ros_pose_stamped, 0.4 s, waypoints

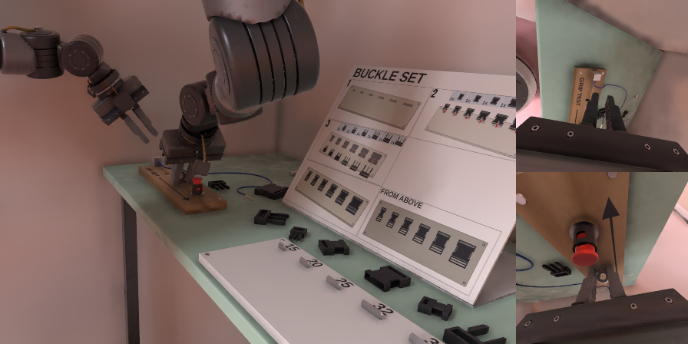R 380 -133 814, 42 44 -79, -73 69 -1, 20. L 460 -11 877, 41 -45 -79, 58 -54 61, 14. Base. Camera -436 -539 1064, 93 28 -25, 30 -95 4
right_pose: {position: {x: 0.3797, y: -0.1335, z: 0.8137}, orientation: {x: -0.377, y: 0.869, z: 0.124, w: 0.297}}
right_gripper: {position: 0.0196}
left_pose: {position: {x: 0.4595, y: -0.0113, z: 0.8766}, orientation: {x: 0.871, y: 0.371, z: 0.107, w: 0.303}}
left_gripper: {position: 0.0141}
base: {forward: 0.0000, left: 0.0000, turn_left: 0.000}

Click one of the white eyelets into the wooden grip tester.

right_pose: {position: {x: 0.3798, y: -0.1335, z: 0.8143}, orientation: {x: -0.378, y: 0.873, z: 0.120, w: 0.284}}
right_gripper: {position: 0.0000}
left_pose: {position: {x: 0.4614, y: -0.0112, z: 0.8759}, orientation: {x: 0.871, y: 0.372, z: 0.106, w: 0.303}}
base: {forward: 0.0001, left: 0.0000, turn_left: 0.000}
